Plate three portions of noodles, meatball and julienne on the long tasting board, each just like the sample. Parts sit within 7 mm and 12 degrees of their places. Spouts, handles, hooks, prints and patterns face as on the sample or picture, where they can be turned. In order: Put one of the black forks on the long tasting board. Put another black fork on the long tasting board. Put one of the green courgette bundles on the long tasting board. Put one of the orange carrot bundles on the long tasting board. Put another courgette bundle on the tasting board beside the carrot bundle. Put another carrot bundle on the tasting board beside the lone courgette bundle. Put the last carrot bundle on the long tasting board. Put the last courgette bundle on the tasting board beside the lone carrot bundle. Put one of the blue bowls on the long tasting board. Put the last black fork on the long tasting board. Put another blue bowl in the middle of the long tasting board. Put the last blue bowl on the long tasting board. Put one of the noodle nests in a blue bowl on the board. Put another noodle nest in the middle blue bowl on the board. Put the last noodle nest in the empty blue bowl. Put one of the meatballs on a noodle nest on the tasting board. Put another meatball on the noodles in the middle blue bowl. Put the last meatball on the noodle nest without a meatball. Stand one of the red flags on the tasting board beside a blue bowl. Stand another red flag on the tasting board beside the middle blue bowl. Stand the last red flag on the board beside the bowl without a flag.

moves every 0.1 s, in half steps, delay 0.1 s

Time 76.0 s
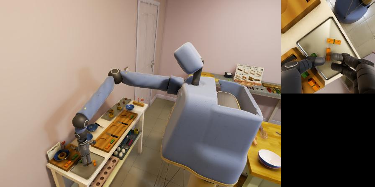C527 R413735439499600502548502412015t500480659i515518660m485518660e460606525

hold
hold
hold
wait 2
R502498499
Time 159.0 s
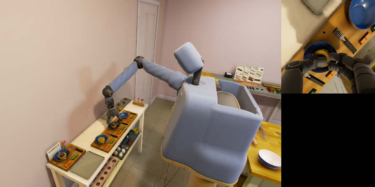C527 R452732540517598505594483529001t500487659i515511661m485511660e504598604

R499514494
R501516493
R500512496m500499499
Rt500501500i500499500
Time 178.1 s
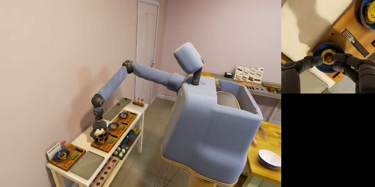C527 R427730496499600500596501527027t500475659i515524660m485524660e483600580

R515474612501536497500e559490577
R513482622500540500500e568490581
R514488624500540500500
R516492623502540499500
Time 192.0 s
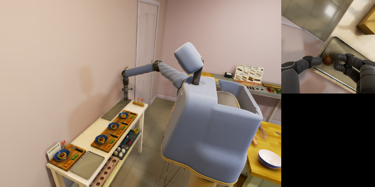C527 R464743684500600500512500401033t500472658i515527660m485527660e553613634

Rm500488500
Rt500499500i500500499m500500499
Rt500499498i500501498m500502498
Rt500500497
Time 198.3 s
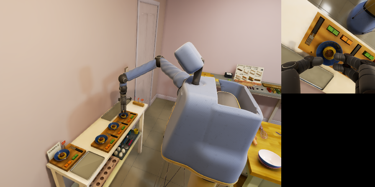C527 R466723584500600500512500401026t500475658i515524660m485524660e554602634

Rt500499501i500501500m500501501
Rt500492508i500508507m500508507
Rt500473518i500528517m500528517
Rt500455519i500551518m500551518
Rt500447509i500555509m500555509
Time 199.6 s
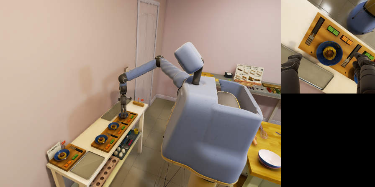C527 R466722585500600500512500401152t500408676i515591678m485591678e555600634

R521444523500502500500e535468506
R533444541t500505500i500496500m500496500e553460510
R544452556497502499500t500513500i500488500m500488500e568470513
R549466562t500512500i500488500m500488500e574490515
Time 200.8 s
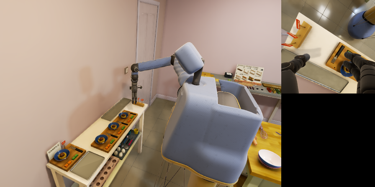C527 R495707623500600495508495400100t500434677i515556678m485556678e599599640

R552498568t500509500i500489500m500489500e555514500
R552498568499502498500t500509500i500488500m500488500e552518500
R552502568500502500500t500509500i500488500m500488500e551520498
R553504569500502500500t500509500i500488500m500488500
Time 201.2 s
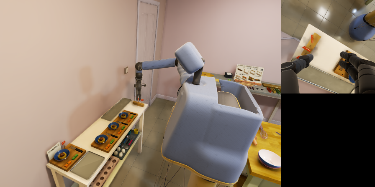C527 R506708638500600493506493400074t500445677i515542678m485542678e611602640

R551510566500502500500t500511500i500487500m500488500
R544516558499502498500t500511500i500487500m500487500
R529522537499502498500t500512500i500487500m500487500
R512524514t500512500i500488500m500488500
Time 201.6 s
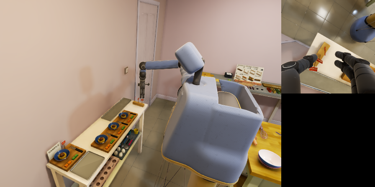C527 R515712651501600492505492400046t500459677i515527679m485527679e618606639

R504516500t500513500i500494500m500494500
Rt500513499i500496499m500496499
Rt500513499
Rt500502499i500495499m500495499
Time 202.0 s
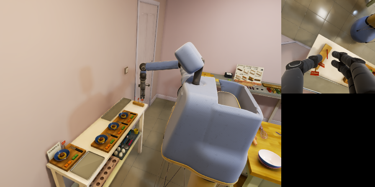C527 R515714651501600492505492400022t500475676i515520678m485520678e619607639

Rt500502500i500497500m500497500
Rt500504500
Rt500504500
Rt500504500
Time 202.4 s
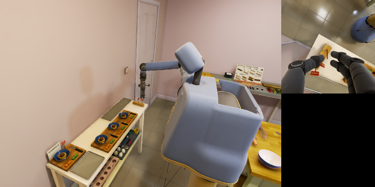C527 R515714651501600492505492400016t500479676i515517678m485517678e618607639

Rt500503499i500496499m500496499
Rt500502500i500501500m500500501
Rt500503499i500498499m500497499
Rt500500501i500502501m500502501
Rm500501500
hold
R501498497
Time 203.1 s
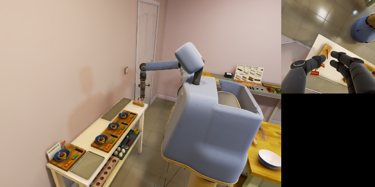C527 R515714651501600492505492400013t500481677i515517678m485517678e618607639

R501508497501496502500
R503520496501494502500
R503526496500494500500
R504524498
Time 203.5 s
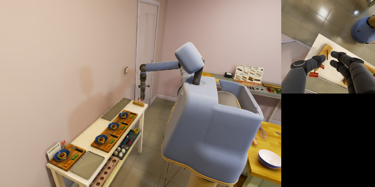C527 R515718651501600492508492401013t500481677i515517678m485517678e618608640

R501518497
R501514497
R501506497
hold
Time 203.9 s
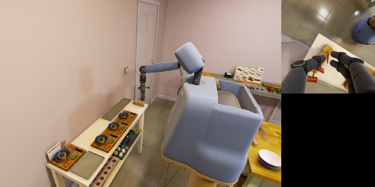C527 R515722651501600492508492401013t500481677i515517678m485517678e617608640

R501496497
Rt500505500i500494500m500495500
hold
Rt500505500i500494500m500495500
Rt500505500i500494500m500495500
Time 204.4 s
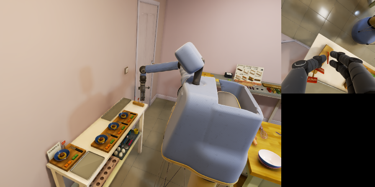C527 R515722651501600492508492401005t500485677i515512679m485513678e617608640

Rt500505500m500495500
Rt500503499i500497499m500498499
Rt500508496i500493496m500495497
Rt500513493i500489494m500490495
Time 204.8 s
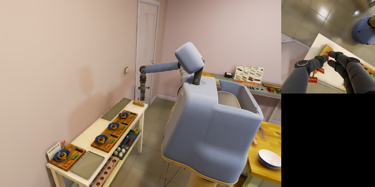C527 R515722651501600492508492401000t500488677i515509679m485510678e617608640

Rt500515493i500488495m500489495
Ri500488495m500488495
Rt500514493
hold
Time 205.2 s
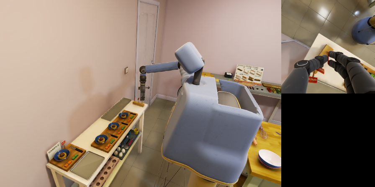C527 R515722651501600492508492401000t500489676i515509678m485510678e617608640

hold
R501478497
R499456494500498500500e504488500
R489436474500494500500e496480500
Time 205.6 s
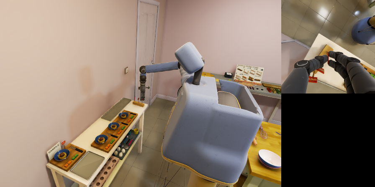C527 R515720651501600492509492401000t500489676i515509678m485510678e618607640

R472430452500490500500
R452442423502484499500
R437460402499478498500
R430476390499476498500e418468503
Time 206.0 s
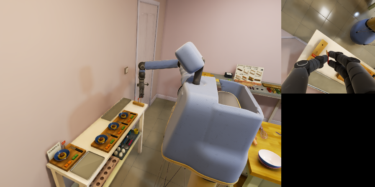C527 R508707640501600493518493402000t500489676i515509678m485510678e610602640

R429484388499476498500e417466501
R432488389500476500500e412466497
R431490387498476501500
R431490387498476501500
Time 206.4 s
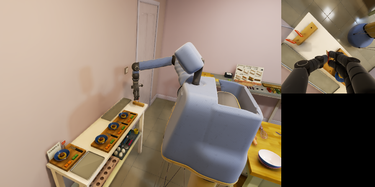C527 R492705617503600494535493407000t500489676i515509678m485510678e590594639

R431494387498474501500e398480487
R429496388498474501500e392478480
R429496388498476501500e392482476
R429496388498476501500e391482470
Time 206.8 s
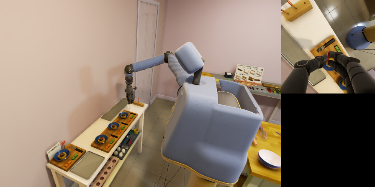C527 R477704593504600494552493415000t500489676i515509678m485510678e566589635

R432498389498476501500e391488465
R432496389498476501500e390488459
R432498389498476501500e388488451
R430498390498476501500
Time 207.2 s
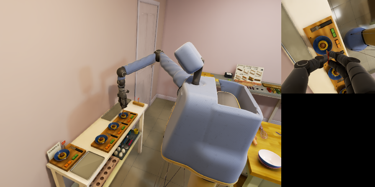C527 R461704570506600495566492425000t500489676i515509678m485510678e541585626

R430500390498476501500
R430502390498476501500e394498437
R432504389498476501500e393498428
R432504389501476502500e399502425
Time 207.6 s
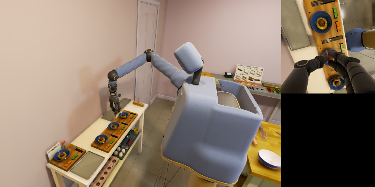C527 R446705547507600495578492439000t500489676i515509678m485510678e517583611

R432508389499476503500e404506422
R433512391498476501500
R436518398498478501500
R450528418499482503500
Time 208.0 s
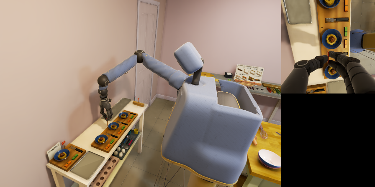C527 R431707524508600496588491453000t500489676i515509678m485510678e496585593

R464532440501486502500
R483530468
R496522488499498503500
R502514499
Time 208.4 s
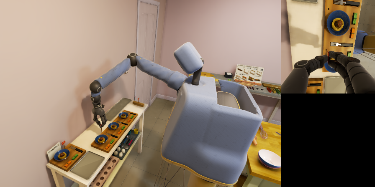C527 R424714513508600498592492461000t500489676i515509678m485510678e489589586

R502506499
R501502497
hold
hold
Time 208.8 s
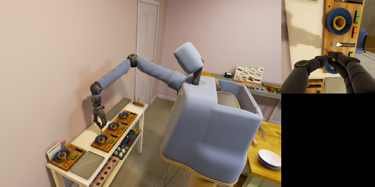C527 R424716513507600497592492461000t500489676i515509678m485510678e489590587

hold
hold
hold
hold
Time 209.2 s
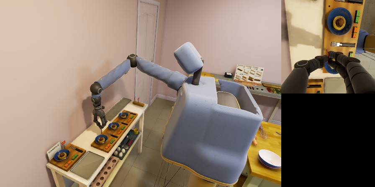C527 R424716513507600497592492461000t500489676i515509678m485510678e489590587

R501498497502502499500
hold
R500498496501504497500
R499500494501506497500
R499500494504506498500
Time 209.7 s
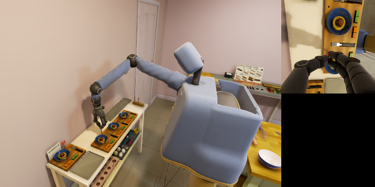C527 R424716513508600497591491459000t500489676i515509678m485510678e488591586

R500500496e492498489
R501502497502502499500
R501504497
R501508497
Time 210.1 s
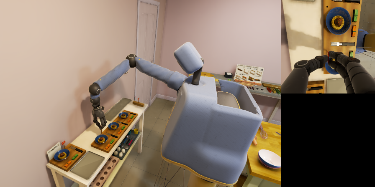C527 R424717513509600499590491456000t500489676i515509678m485510678e487590584

R501508497
R501508497
R503508496
R503508496
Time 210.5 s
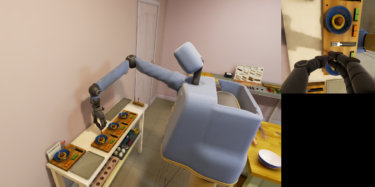C527 R423719513509600498590491456000t500489676i515509678m485510678e487592584

R501508497
R501508497
R504508498
R504508498
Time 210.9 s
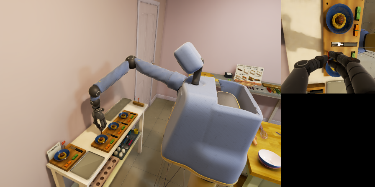C527 R423722513509600498590491456000t500489676i515509678m485510678e486593584

R501508497
R501498497
hold
hold
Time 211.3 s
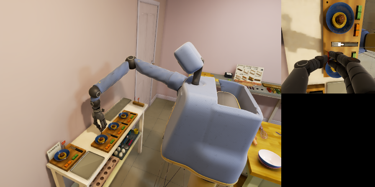C527 R424722513509600498590491456000t500490676i515509678m485510678e486594584

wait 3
Rt500512495i500489495m500489495
Rt500505498i500495498m500495498
Rt500499500i500501500m500501500
Rt500498500i500502500m500502500
Rt500497500i500503500m500503500
R501498497t500497500i500504500m500504500
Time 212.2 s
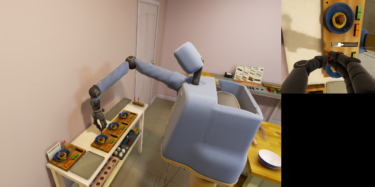C527 R424723513509600498590491456001t500487676i515511678m485512678e486594584

Rt500495500i500506500m500505500
hold
hold
hold
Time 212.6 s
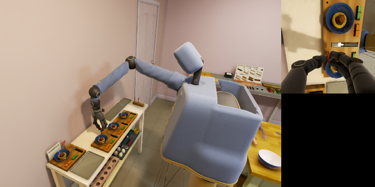C527 R424723513509600498590491456011t500482676i515516678m485516678e486594584

Ri500501500
hold
hold
R502478499
R506458508t500499500
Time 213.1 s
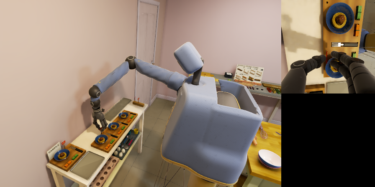C527 R424722513509600499590491456013t500482676i515517678m485517678e487593584

R525450539
R546456573
R558464600500502500500e577478581
R564476611e584482582
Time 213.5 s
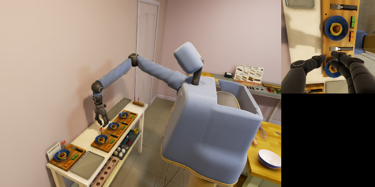C527 R430713524509600499590492456014t500481676i515517678m485517678e499587597

R565484613e592488583
R565490613499502498500e593496577
R564490611e596498574
R565492613e598500568
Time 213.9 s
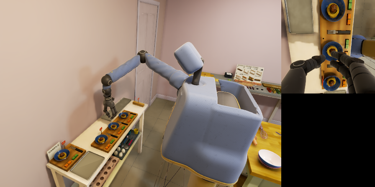C527 R444710549508600497589491455014t500481676i515517678m485517678e519585613

R565494613500500500500e599504563
R565494613e601504557
R566496615502502499500e601508553
R565496613e601512548
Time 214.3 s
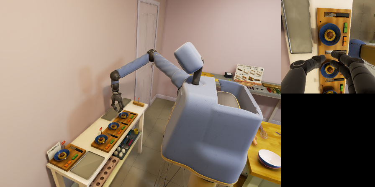C527 R458709574508600497589491455014t500481676i515517678m485517678e542585626

R565498613502502499500e600512542
R565498613e602512538
R565496613501502502500e598514531
R565496613e596514526
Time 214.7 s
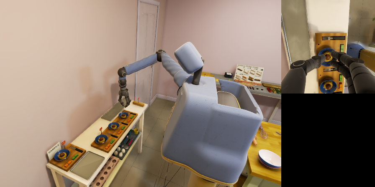C527 R472710599508600496588492454014t500481676i515517678m485517678e564588635

R565498613
R565498613
R565498613502502499500e578522515
R565500613e576518511
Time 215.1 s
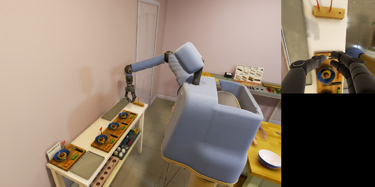C527 R486710623507600496588492453014t500481676i515517678m485517678e584592639

R562500612e566520508
R562502608502502499500e557520506
R554502593e545516503
R541506573e530512502
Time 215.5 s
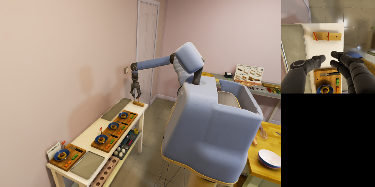C527 R499711647507600495587492452014t500481676i515517678m485517678e598596640

R525510543503500501500
R510512519
R503508505
R500504500
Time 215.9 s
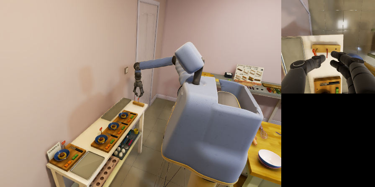C527 R504714656506600496587492452014t500481676i515517678m485517678e601597640

hold
hold
hold
R503508496
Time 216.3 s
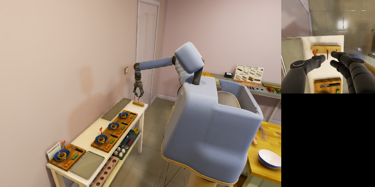C527 R504714656507600496587492452014t500481676i515517678m485517678e600597640

R503520496
R503526496
R501524497
R501520497
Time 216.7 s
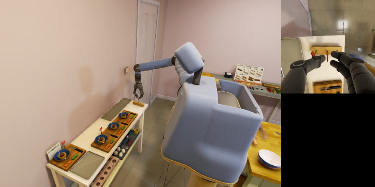C527 R504720656507600496587492452014t500481676i515517678m485517678e599599640

R503514496
R502506495
hold
R501496497
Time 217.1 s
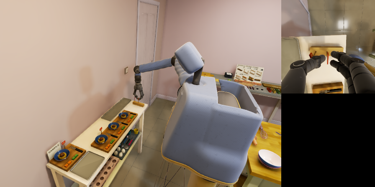C527 R504723656507600496587492452014t500481676i515517678m485517678e599600640

Rt500503500i500495500m500497500
Rt500504500m500496500
Rt500504500i500495500m500496500
Rt500504500i500494499m500496500
Rt500504500i500494499m500496500
